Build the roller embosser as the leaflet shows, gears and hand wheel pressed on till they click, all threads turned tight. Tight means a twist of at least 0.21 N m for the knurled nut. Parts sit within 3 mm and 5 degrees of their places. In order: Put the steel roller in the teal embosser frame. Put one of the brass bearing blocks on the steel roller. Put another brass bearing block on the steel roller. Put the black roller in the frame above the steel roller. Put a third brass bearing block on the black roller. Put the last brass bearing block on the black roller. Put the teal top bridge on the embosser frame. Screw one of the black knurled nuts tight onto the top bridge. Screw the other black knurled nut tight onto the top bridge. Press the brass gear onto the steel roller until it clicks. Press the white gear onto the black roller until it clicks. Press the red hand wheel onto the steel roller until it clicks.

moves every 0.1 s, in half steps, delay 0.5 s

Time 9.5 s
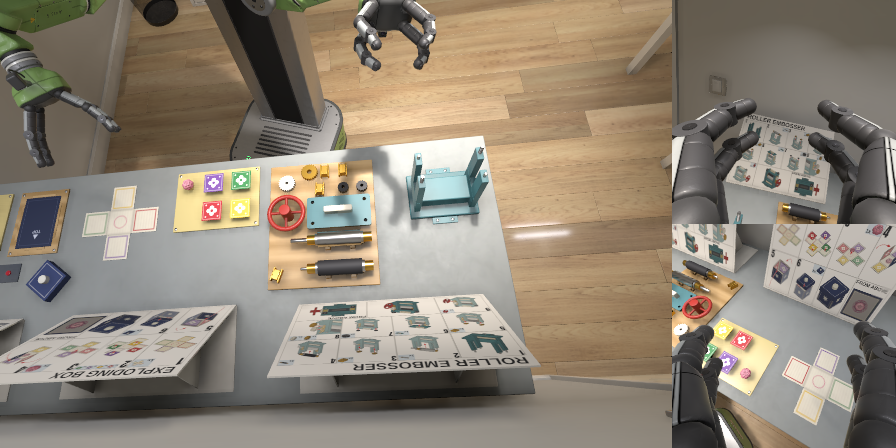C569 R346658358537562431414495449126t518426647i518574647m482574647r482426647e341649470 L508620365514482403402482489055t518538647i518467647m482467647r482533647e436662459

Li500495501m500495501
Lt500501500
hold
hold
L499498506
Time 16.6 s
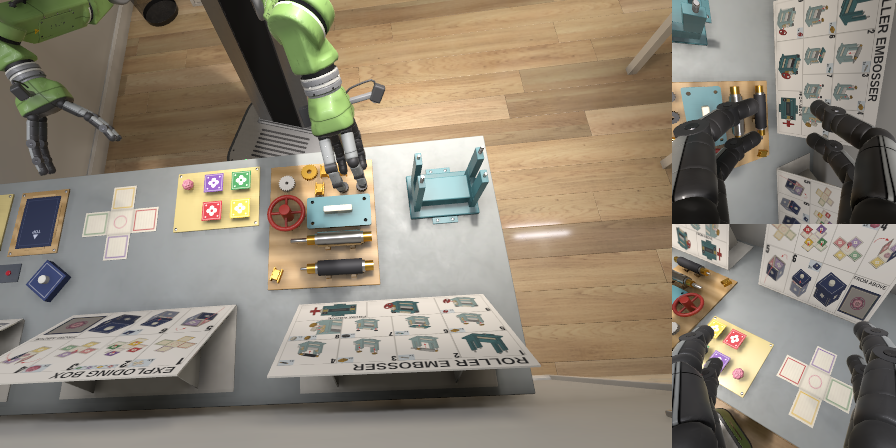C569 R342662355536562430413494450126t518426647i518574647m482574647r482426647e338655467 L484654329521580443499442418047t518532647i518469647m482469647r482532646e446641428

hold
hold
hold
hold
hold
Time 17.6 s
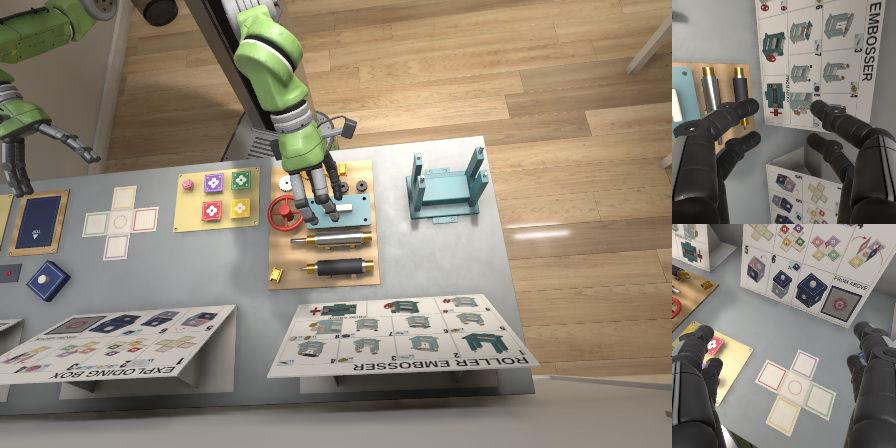C569 R332664344535562430413495452126t518426647i518574647m482574647r482426647e331655457 L473655316520580444497443418047t518532647i518469647m482469647r482532646e438641416

L497570514506500501500
L498588521508500502500
L500608527511500505500
L501614525517500506500
L501610521522500509500
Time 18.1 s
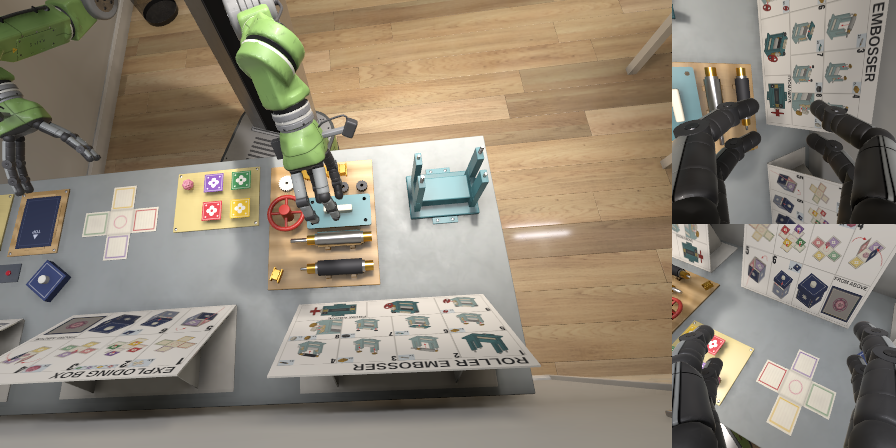C569 R333663346535562430413495452126t518426647i518574647m482574647r482426647e331655457 L474658317520581444497443418047t518532647i518469647m482469647r482532646e438641417

L499594511522500509500
L500570504521500508500
L499546502517500506500
L499520502
L498506504
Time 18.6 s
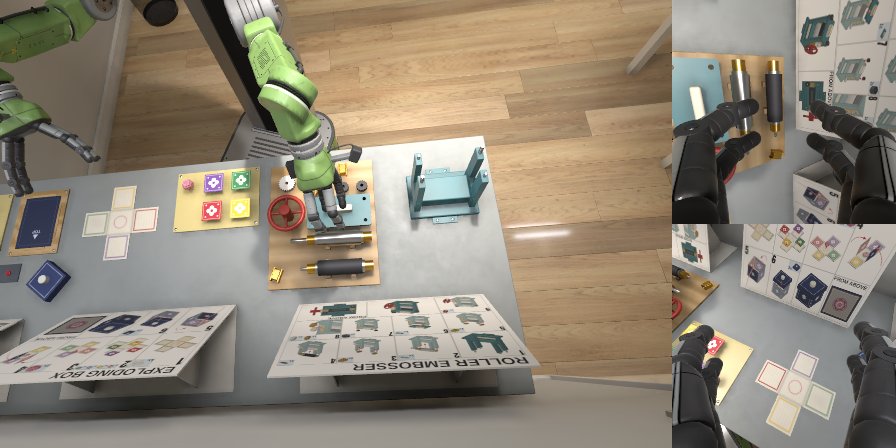C569 R333663345535562430413495452126t518426647i518574647m482574647r482426647e331655457 L473684322517587454499453412047t518532647i518469647m482469647r482532646e437649421

hold
hold
hold
hold
hold
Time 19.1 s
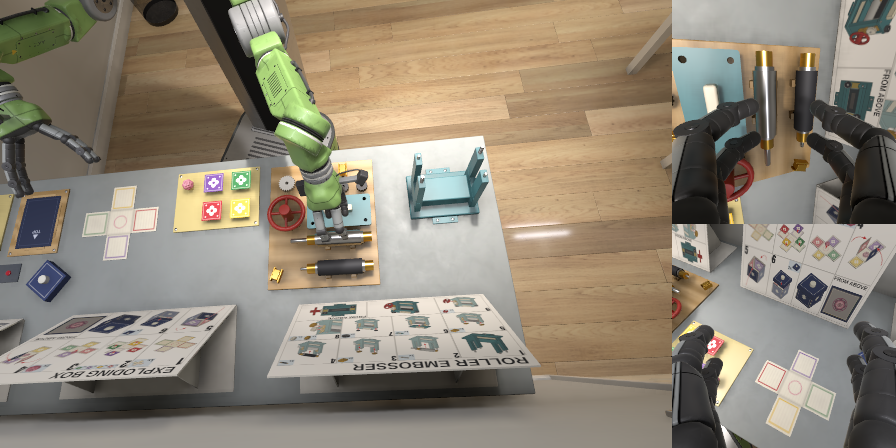C569 R333664345535562430413495452126t518426647i518574647m482574647r482426647e331655457 L473698323511594466501466406047t518532647i518469647m482469647r482532646e439650416

hold
Le504520493
Re500498500 L499498502e501520494
Le500514496
hold
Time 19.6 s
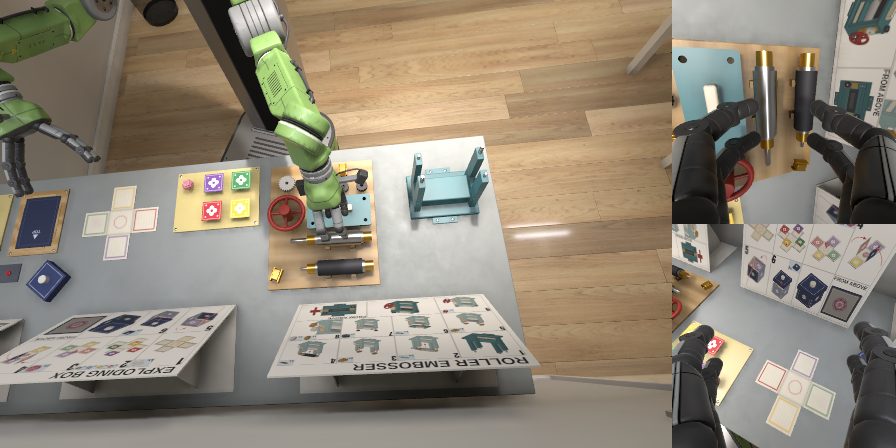C569 R333664345535562430413495452126t518426647i518574647m482574647r482426647e331655457 L473698323512593466501466406047t518532647i518469647m482469647r482532646e439650416

L499496502501500498500
hold
L499502502504500502500
L500514500509500504500
L499526497517500506500
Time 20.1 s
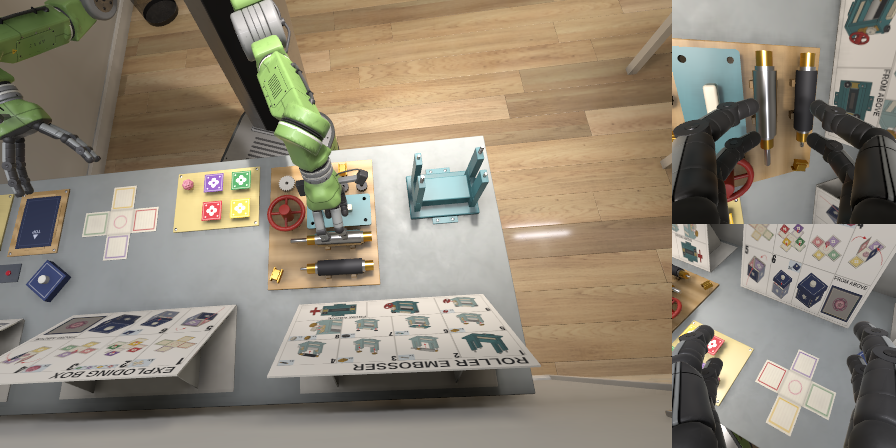C569 R333664345535562430413495452126t518426647i518574647m482574647r482426647e331655458 L473698323512593466501466406047t518532647i518469647m482469647r482532646e439653416

L497540496527500509500
L498546495532500511500
L498550495534500512500
L499550497529500510500
L497548501520500505500
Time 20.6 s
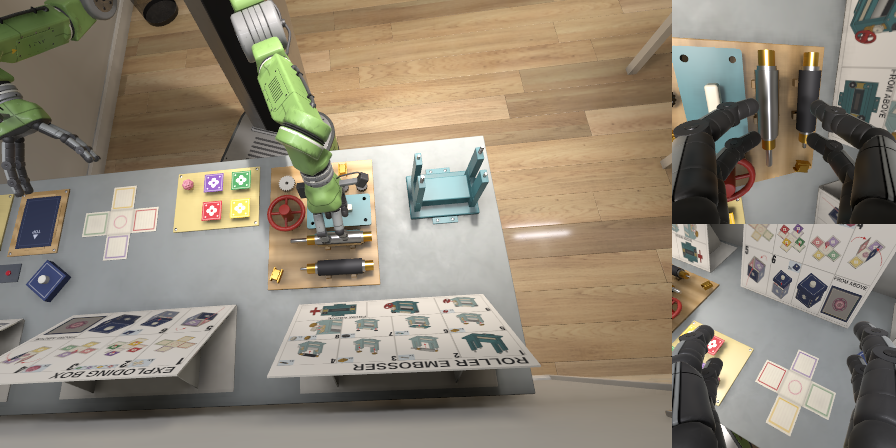C569 R333663345535562430413495452126t518426647i518574647m482574647r482426647e331654458 L473700323510595471502470405047t518532647i518469647m482469647r482532646e440652414

L498544504512500503500
L498534504
L499520502
L499508502
hold
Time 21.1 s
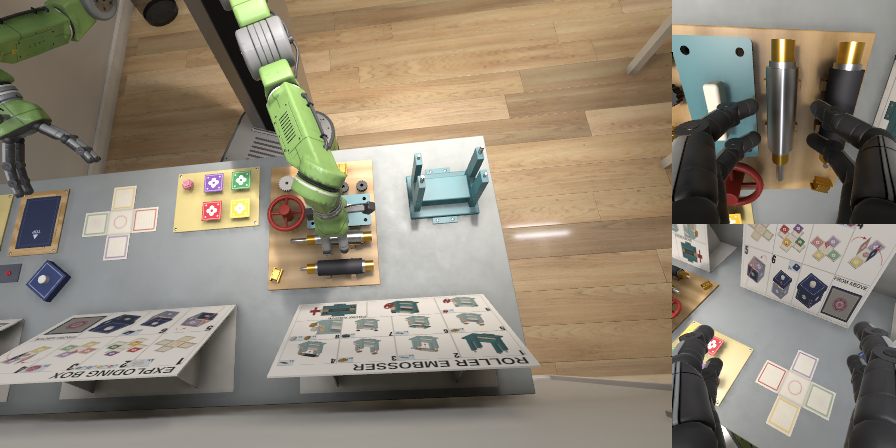C569 R333664345535562430413495452126t518426647i518574647m482574647r482426647e331654458 L473713322501600497503497400047t518532647i518469647m482469647r482532646e445646398

hold
hold
Lt500494500i500506500m500506500r500495501
Lt500488500i500511500m500511500r500489501
Lt500498500i500502500m500502500r500498500
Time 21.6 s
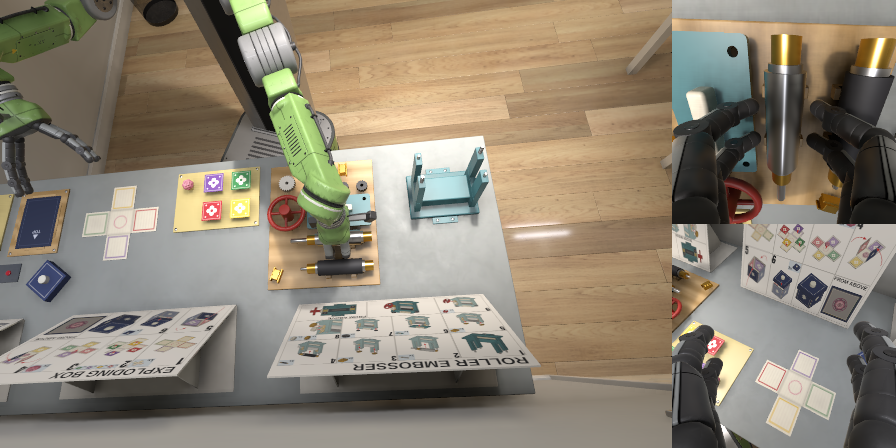C569 R333664345535562430413495452126t518426647i518574647m482574647r482426647e331654458 L473720322500600501503501400047t518532647i518469647m482469647r482532646e446647394

Lt500490497i500515496m500515496r500485496
Lt500477491i500532486m500532486r500469486
Lt500466483i500546473m500546473r500455474
Lt500466482i500546472m500546472r500455473
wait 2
L498478504
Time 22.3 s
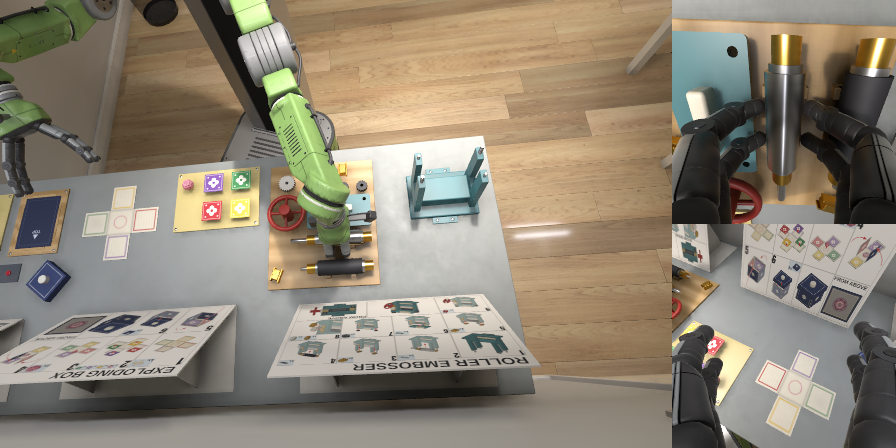C569 R333664345535562430413495452126t518426647i518574647m482574647r482426647e331654458 L473720322500600501503501400033t518525647i518476646m482476646r482524646e446647394

L499458502
L500428500498500499500
L503406504
L518386509494500495500
L537382516488500492500
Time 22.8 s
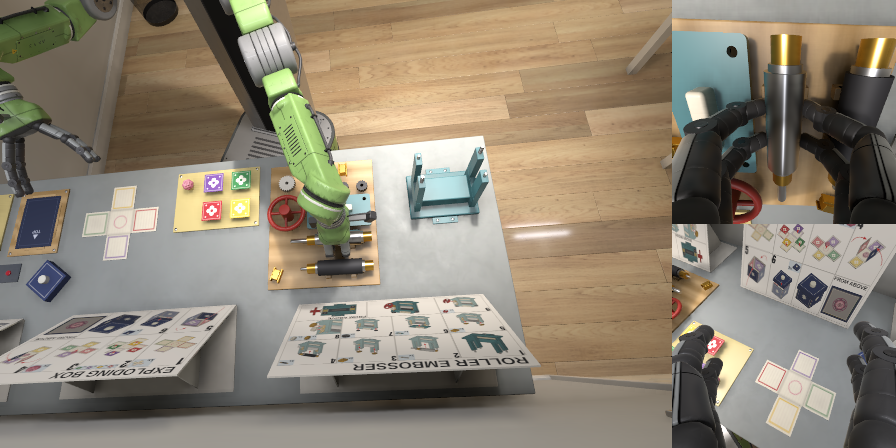C569 R333664345535562430413495452126t518426647i518574647m482574647r482426647e331654458 L473720322500600501503501400028t518522646i518478646m482478646r482522645e446647394

L564394525480500486500
L585412531475500483500
L600426538472498480500
L601432539472498480500
L601438543480500486500
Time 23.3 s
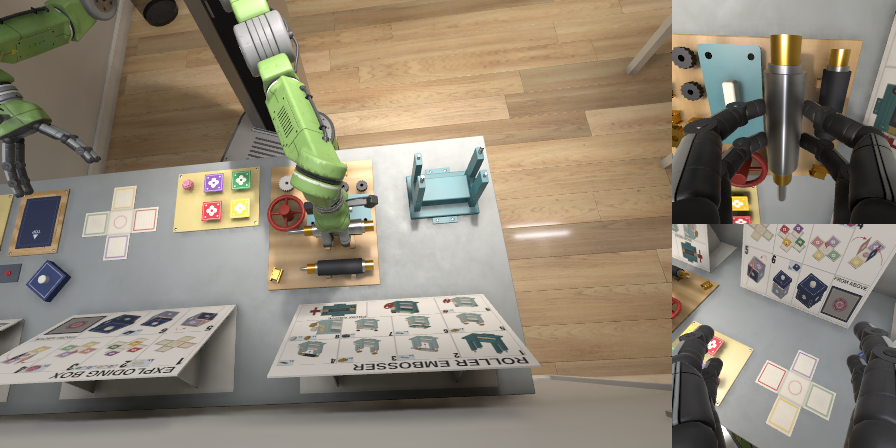C569 R333664345535562430413495452126t518426647i518574647m482574647r482426647e331654458 L475700323503600497503497400028t518522646i518478646m482478646r482522645e446642396

L603440548491500491500
L603444553503498499500
L602450556513498506500
L602452559520498510500
L598460559523498511500
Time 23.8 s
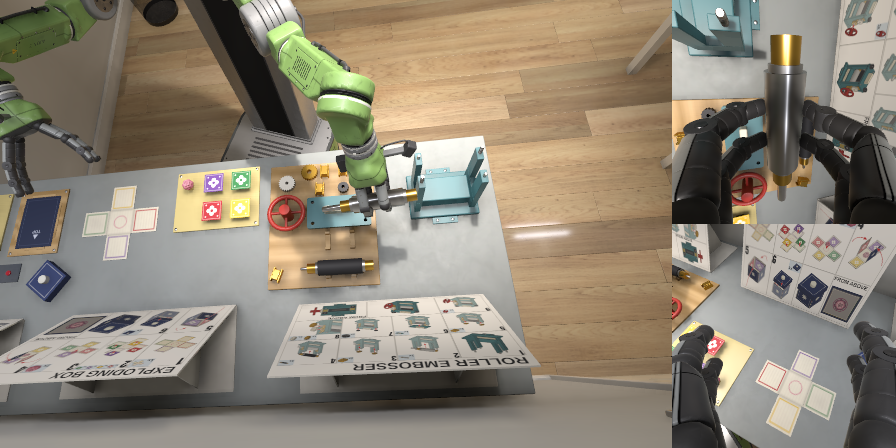C569 R333664345535562430413495452126t518426647i518574647m482574647r482426647e331654458 L499680330518595475501474403028t518522646i518477646m482477646r482522645e448642408

L576486549525498517500
L554514535524500519500
L527530518519500516500
L508526506513500511500
L496514503506500505500
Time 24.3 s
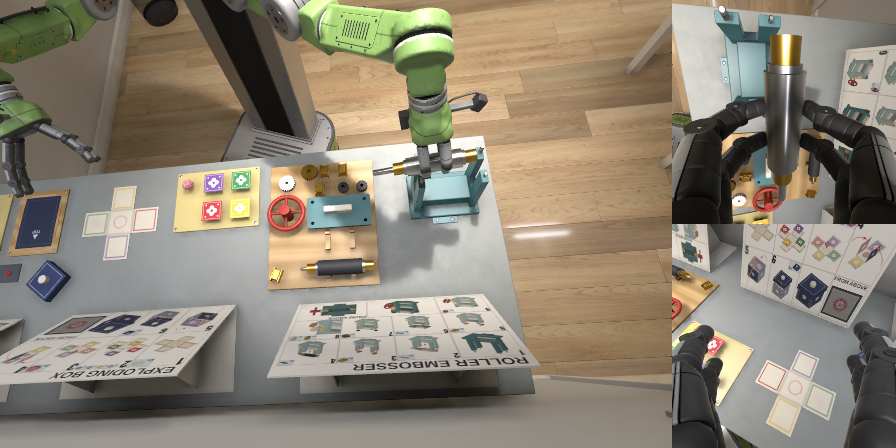C569 R333664345535562430413495452126t518426647i518574647m482574647r482426647e331654458 L526668344514597483503482402028t518522646i518477646m482477646r482522645e462632408

hold
hold
L498494504
hold
hold
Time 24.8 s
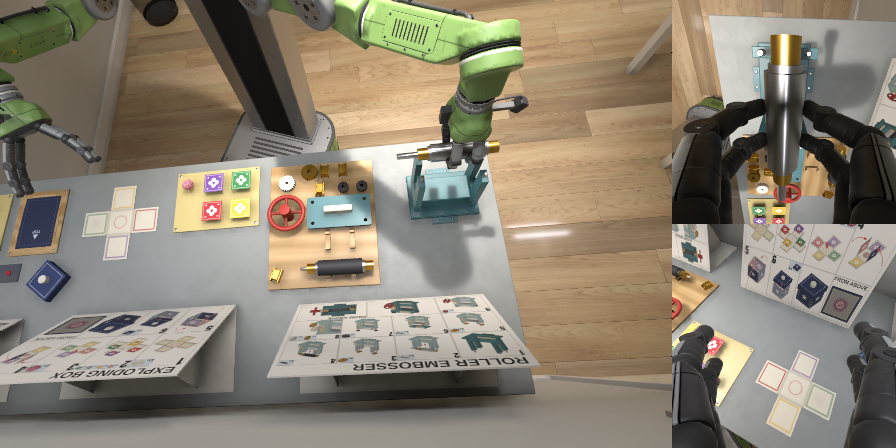C569 R333664345535562430413495452126t518426647i518574647m482574647r482426647e331654458 L536674350501600499504499400028t518522646i518478646m482478646r482522645e477620401

hold
hold
hold
hold
L496492505
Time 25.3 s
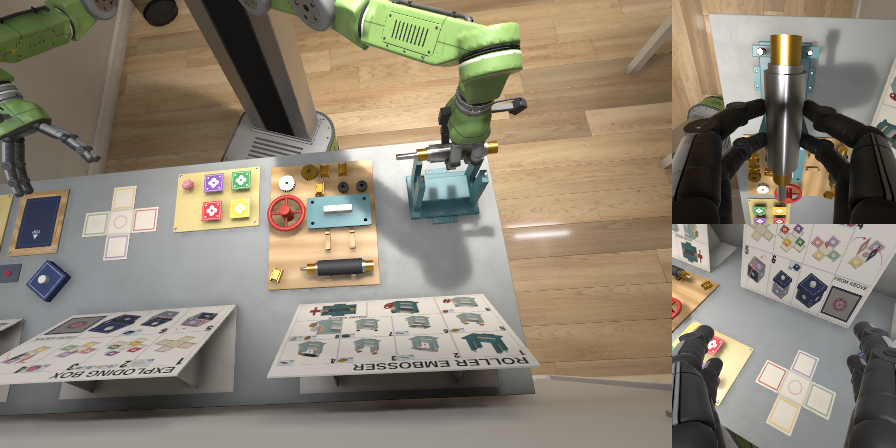C569 R333664345535562430413495452126t518426647i518574647m482574647r482426647e331654458 L536674350500600500504500400028t518522646i518478646m482478646r482522645e477621400

L496492505
hold
hold
L498506504
L498522504
L497536505
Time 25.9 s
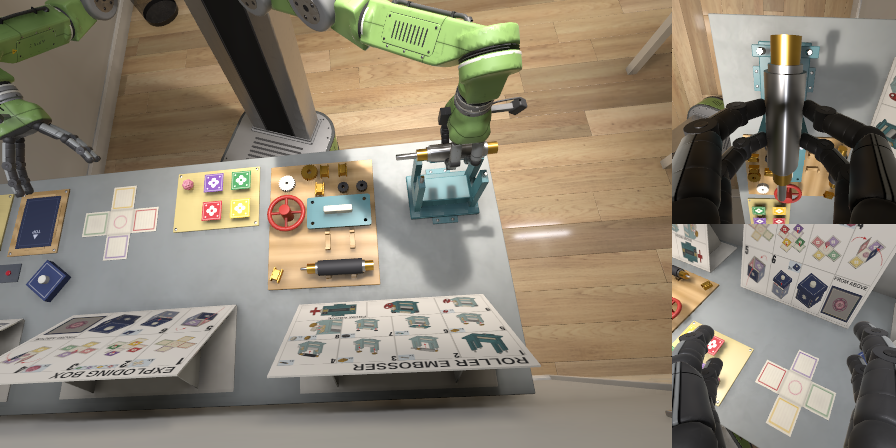C569 R333664345535562430413495452126t518426647i518574647m482574647r482426647e331654458 L536674350500600500504500400028t518522646i518478646m482478646r482522645e477621400

L498538504
L498534504
L496524503500498500500
L496508503
hold
L498492504
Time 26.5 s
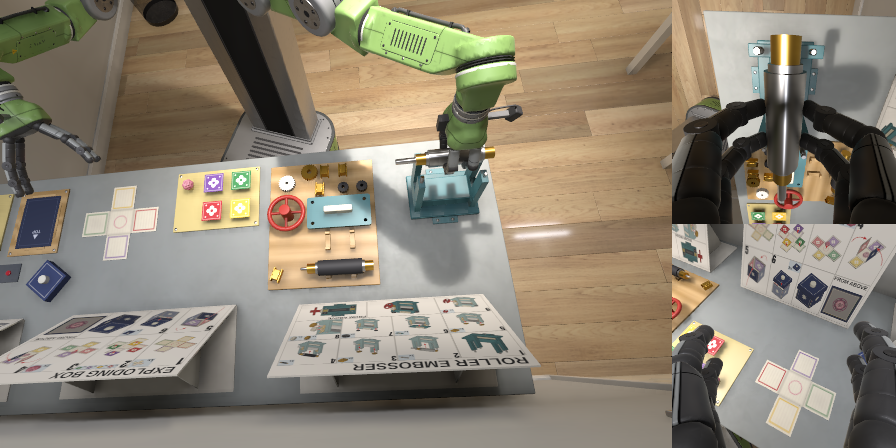C569 R333664345535562430413495452126t518426647i518574647m482574647r482426647e331654458 L536680350500600500504500400028t518522646i518478646m482478646r482522645e477624401

hold
L498494504
hold
hold
hold
L498496504500502496500
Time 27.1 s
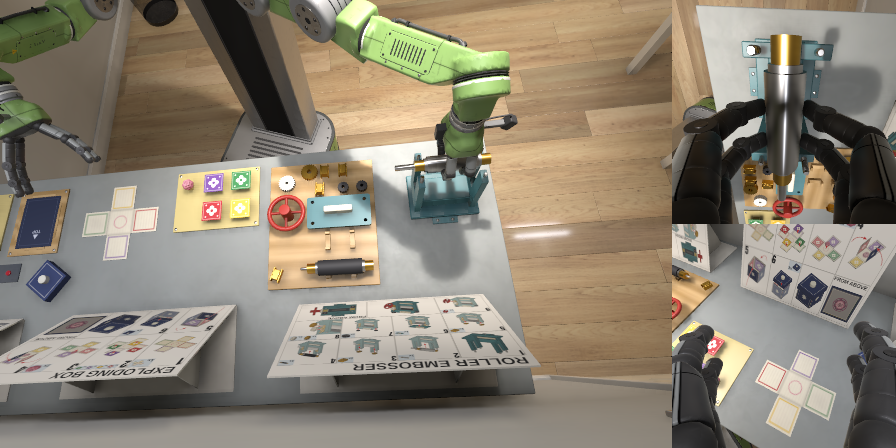C569 R333664345535562430413495452126t518426647i518574647m482574647r482426647e331654458 L536686350500600500505500400028t518522646i518478646m482478646r482522645e477627401

L499498502500502491500
L499498502500502491500
L499498502500500491500
L499502502
L496506503
L496504503
L494504504
L494504504
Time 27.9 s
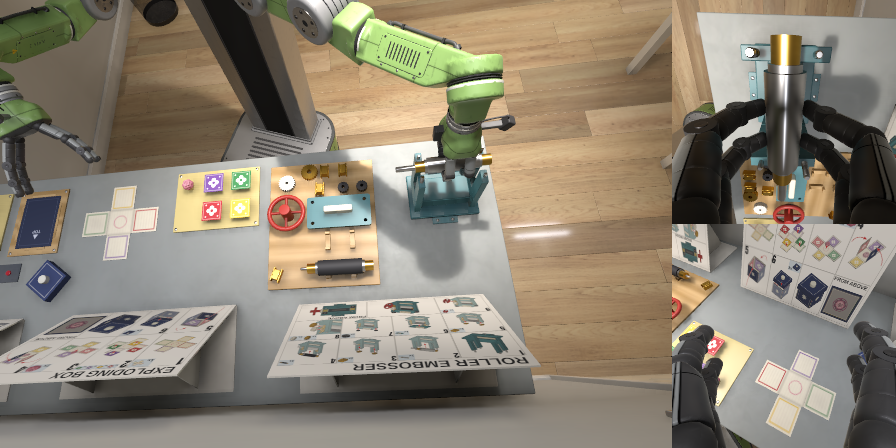C569 R333664345535562430413495452126t518426647i518574647m482574647r482426647e331654458 L536687350505600501504500400028t518522646i518478646m482478646r482522645e475629401

L496506503
L498508504499502502500
L501512503499500506500
L501522503498500508500
L501530503497500510500
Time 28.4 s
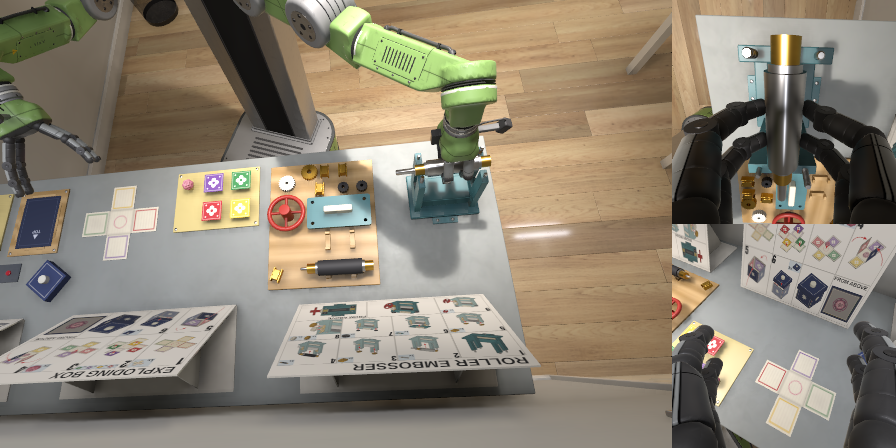C569 R333664345535562430413495452126t518426647i518574647m482574647r482426647e331654458 L536689350507600501504500400028t518522646i518478646m482478646r482522645e474631401

L500542504t500468484i500546472m500546472
L500548504499500502500
L498548504500500500500
L498540504
L496526503
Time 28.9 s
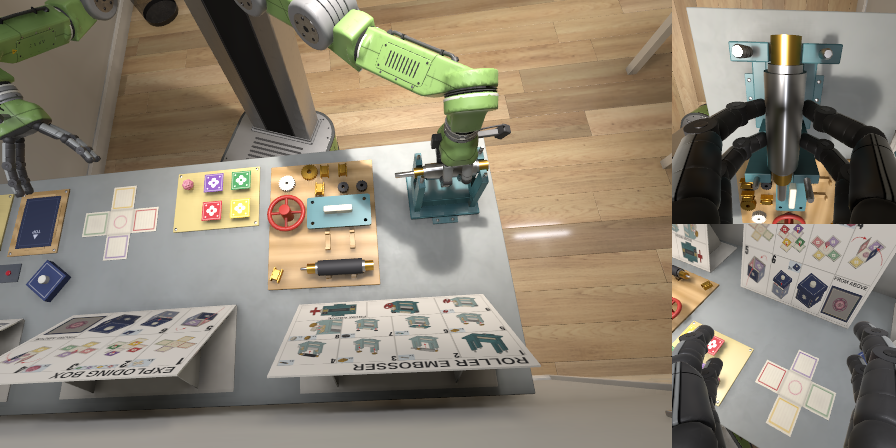C569 R333664345535562430413495452126t518426647i518574647m482574647r482426647e331654458 L536694350503600500504500400028t518522646i518477646m482478646r482522645e476632401

L498516504
hold
L498496504
hold
hold
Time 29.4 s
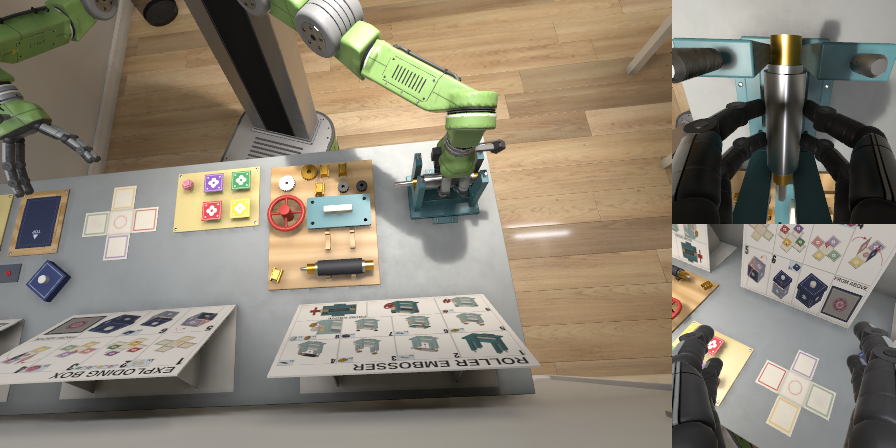C569 R333664345535562430413495452126t518426647i518574647m482574647r482426647e331654458 L536707350500600500504500400028t518522646i518478646m482478646r482522645e477636400

L498498504t500483493i500526489m500526489r500475490
L498496504t500501500i500501500m500501500r500499500
Li500499500m500499500r500501500
Lt500501500i500499500m500499500r500501500
Lt500501500i500499500m500499500r500501500
L498496504t500502500i500498500m500498500r500501500
Lt500506500i500494500m500494500r500505500
Lt500505500r500505500
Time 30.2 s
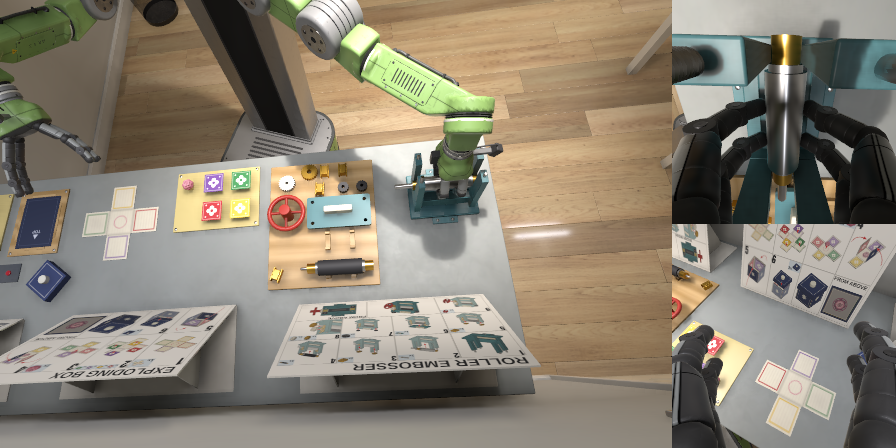C569 R333664345535562430413495452126t518426647i518574647m482574647r482426647e331654458 L536709350500600500504500400032t519524646i518476646m482476646r482524646e477638400

L497498501
hold
hold
hold
hold
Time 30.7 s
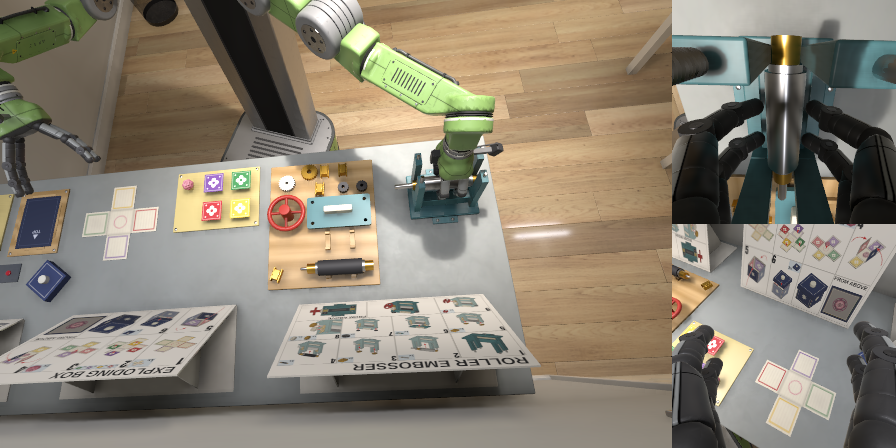C569 R333664345535562430413495452126t518426647i518574647m482574647r482426647e331654458 L536709350500600500504500400041t518529646i518472646m482472646r482528646e477637400

L499498502
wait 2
L499478502t500498500i500503500m500503500r500498500
L499454502t500496500i500505500m500505500r500496500
Re500498500 L499424502e499488502
L498402504t500496500i500505500m500505500r500496500
L498380504t500496500i500504500m500504500r500496500
L496372505500496500500t500498500i500504499m500504499
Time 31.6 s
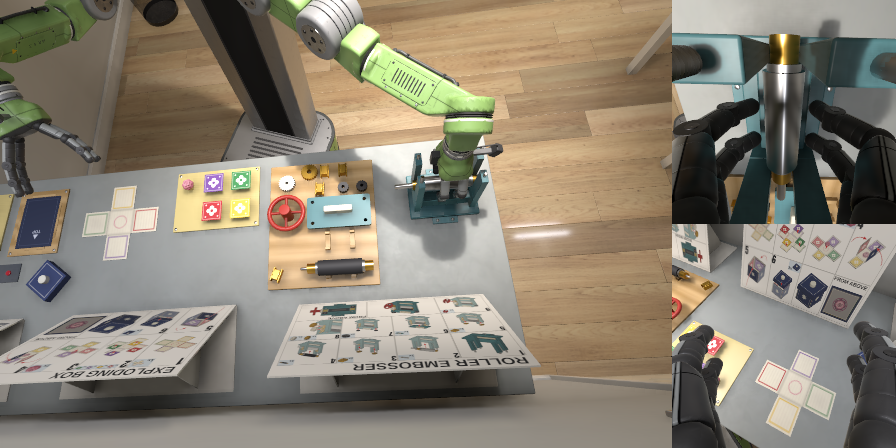C569 R333664345535562430413495452126t518426647i518574647m482574647r482426647e331654458 L536709350500600500504500400046t518531646i518469646m482469646r482530646e478637400

L477392506494482499500t500487496i500520493m500520493r500480494
L456424508488468497500t500499500i500503500m500503500r500498500
L437468511484454497500t500489497i500515495m500515495r500485495
L428496511482446496500t500505502i500490503m500490503r500509503
L423512511480444495500t500505502
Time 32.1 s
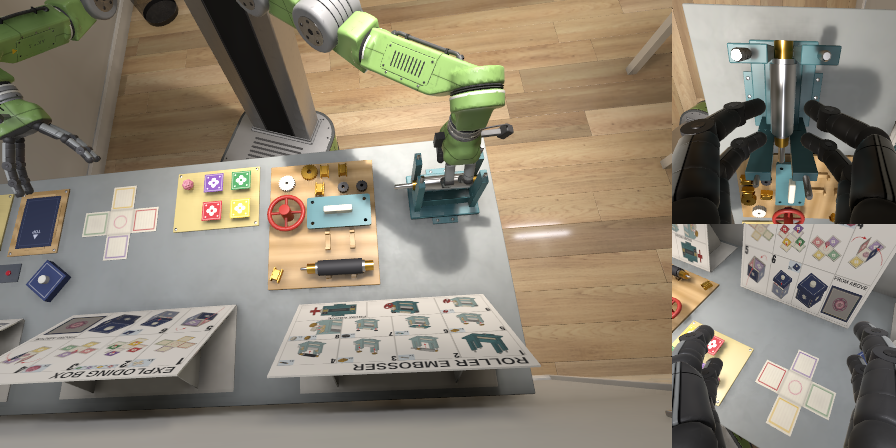C569 R333664345535562430413495452126t518426647i518574647m482574647r482426647e331654458 L536693350501600499504499400035t518526646i518475646m482475646r482526646e477632401

L425516512480442495500r500510503
L424518514483442498500
L423520516487442500500
L424520519493440505500
L425524526499440511500
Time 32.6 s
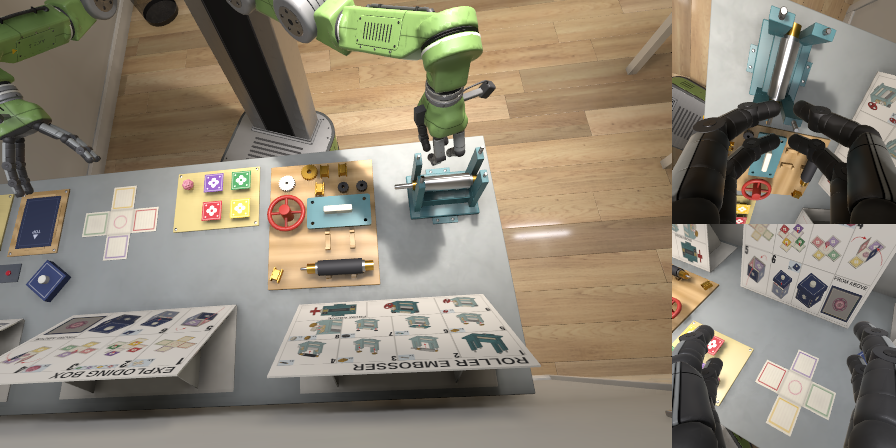C569 R333664345535562430413495452126t518426647i518574647m482574647r482426647e331654458 L525674351507599489533487407011t518516644i518488643m482488643r482513643e466635408

L428526529506440516500
L429528532510442520500
L431530533511442523500
L430536535512444521500e477498520
Re499502497 L430556544509450518500e468510538
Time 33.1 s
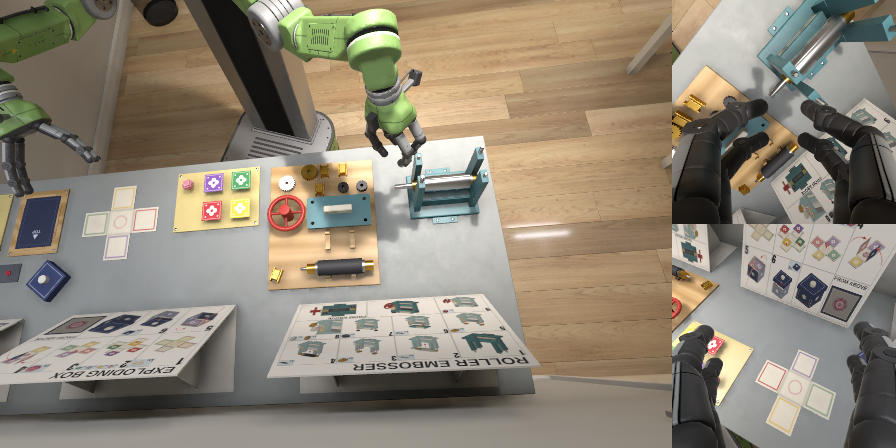C569 R333664345535562430413495452126t518426647i518574647m482574647r482426647e331654458 L506678354517597482574475438030t519523647i518477646m482477646r482522646e449649419

L431576551504458515500
L444588551498474508500
L462580541496488503500
L475566532496496498500
L487544522
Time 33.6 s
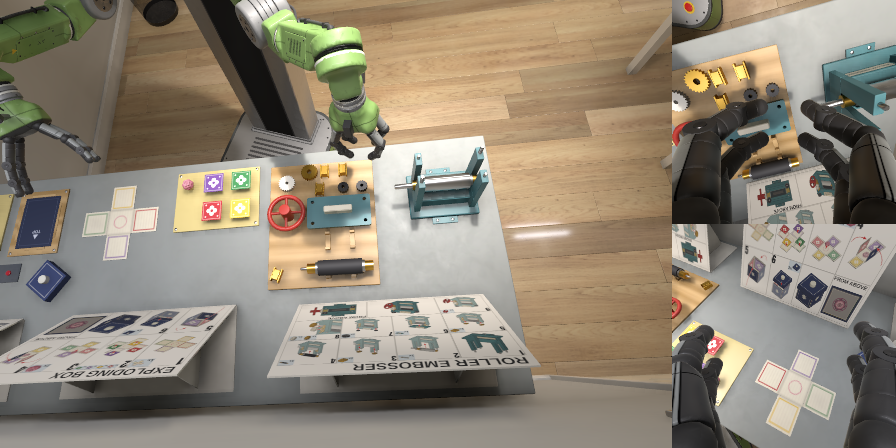C569 R333664345535562430413495452126t518426647i518574647m482574647r482426647e331654458 L487686362508600495598491483030t519523647i518477646m482477646r482522646e441651424

L494522513
hold
hold
hold
hold
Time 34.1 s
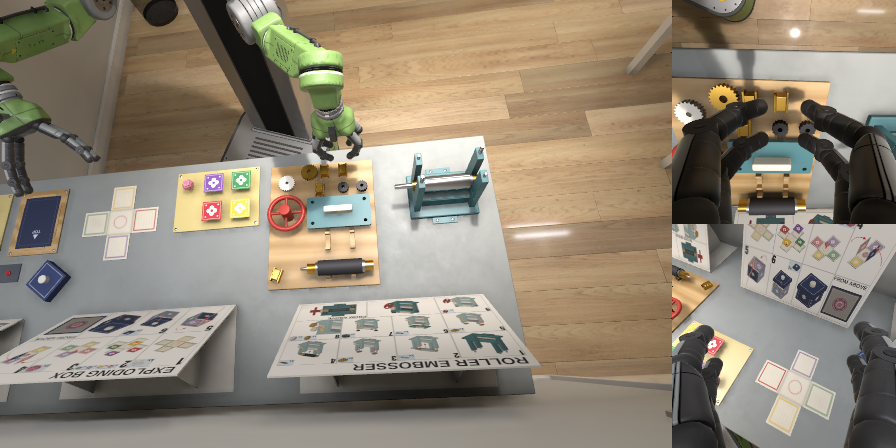C569 R333664345535562430413495452126t518426647i518574647m482574647r482426647e331655457 L475705373503600496600497504030t519523647i518477646m482477646r482522646e431662438

hold
L501500503
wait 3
L504516502501502503500
L506534501505502504500
L506548501506502505500
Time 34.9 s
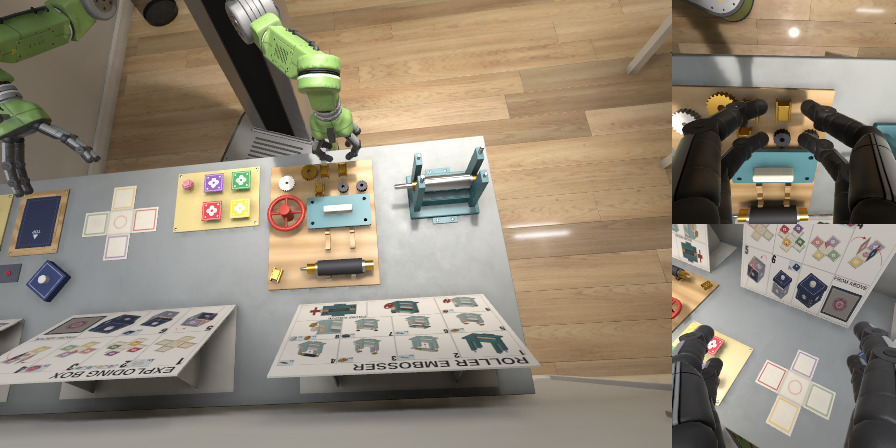C569 R333664345535562430413495452126t518426647i518574647m482574647r482426647e331655457 L474708374504600495600497504030t519523647i518477646m482477646r482522646e430664439

L504552500506500505500
L504546502
L502532501500500500500
L505518504
L507504504
L505500503
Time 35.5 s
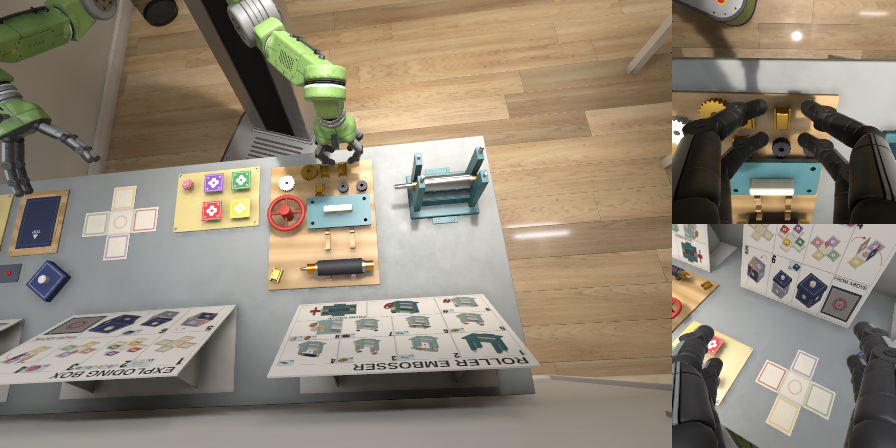C569 R333664345535562430413495452126t518426647i518574647m482574647r482426647e331655457 L475713374501600498600499503030t519523647i518477646m482477646r482522646e431665438

L499500502
L496504500
L496504500
L499502502
hold
